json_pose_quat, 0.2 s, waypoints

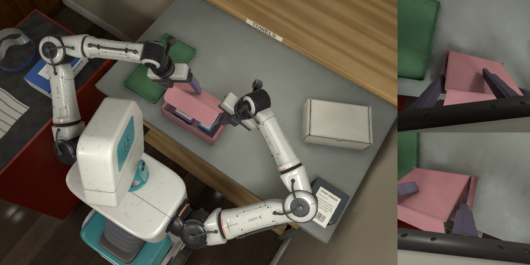R 412 -120 119, 0 34 -94, -1 -94 -34, 0. L 431 57 144, 24 -22 -95, 33 -90 29, 100. Base. Camera -35 -298 1204, 31 20 -93, 53 -85 0
{"right": {"position": [0.412, -0.120, 0.119], "rotation": [0.173, -0.985, 0.003, -0.001], "gripper": 0.000}, "left": {"position": [0.431, 0.057, 0.144], "rotation": [0.130, 0.970, 0.181, 0.098], "gripper": 0.100}, "base": [0.000, 0.000, 0.000]}

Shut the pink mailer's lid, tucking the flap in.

{"right": {"position": [0.410, -0.120, 0.106], "rotation": [0.174, -0.985, 0.003, 0.000], "gripper": 0.004}, "left": {"position": [0.424, 0.057, 0.125], "rotation": [0.123, 0.972, 0.183, 0.082]}}
